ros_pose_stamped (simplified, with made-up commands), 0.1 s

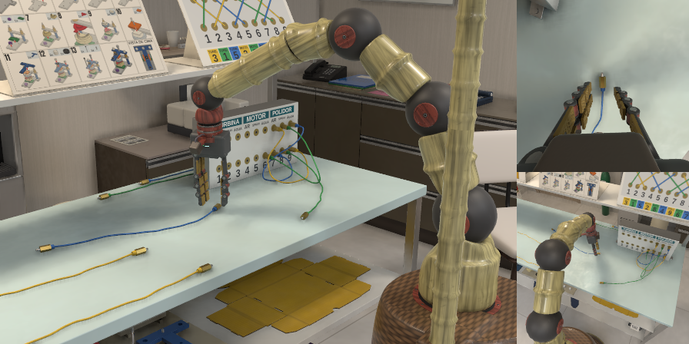R 678 75 863, 4 -10 -99, -94 -35 0, 44. Base. Camera -499 1280 1467, 62 -73 -30, -76 -65 0
pose: {position: {x: 0.6782, y: 0.0750, z: 0.8630}, orientation: {x: 0.821, y: -0.569, z: 0.044, w: 0.028}}
gripper: {position: 0.0442}
base: {forward: 0.0000, left: 0.0000, turn_left: 0.000}

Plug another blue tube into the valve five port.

pose: {position: {x: 0.6785, y: 0.0745, z: 0.8575}, orientation: {x: 0.817, y: -0.575, z: 0.039, w: 0.025}}
gripper: {position: 0.0242}
